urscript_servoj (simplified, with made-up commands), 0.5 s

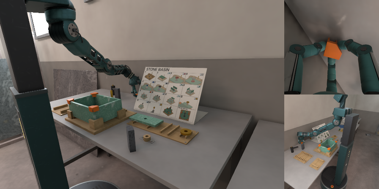R joints -27 50 35 -49 -74 -94, 638 172 20, 13 -9 -99, -65 74 -15, 25, tips 0 -20 150, 19 11 152, -18 10 151. Torso joints 656. Base. Camera -208 -868 383, 63 73 -26, 74 -66 -7
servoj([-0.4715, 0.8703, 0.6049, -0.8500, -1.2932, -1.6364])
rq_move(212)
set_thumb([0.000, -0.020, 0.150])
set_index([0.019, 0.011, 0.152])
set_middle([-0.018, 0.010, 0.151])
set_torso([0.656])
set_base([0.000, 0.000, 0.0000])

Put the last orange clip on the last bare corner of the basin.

servoj([-0.4716, 0.8739, 0.5872, -0.8533, -1.2836, -1.6249])
rq_move(237)
set_thumb([0.000, 0.006, 0.136])
set_index([-0.016, -0.010, 0.124])
set_middle([0.016, -0.009, 0.125])
set_torso([0.679])
set_base([0.000, 0.000, 0.0002])
